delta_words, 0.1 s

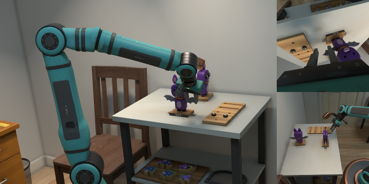R 188 538 1610, 10 85 52, -87 -17 46, 31. Camera 642, -3 28 96, 99 10 0

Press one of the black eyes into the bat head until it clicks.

R right 28 down 11 away 2 tipnear 13 ccw 2 tipleft 7
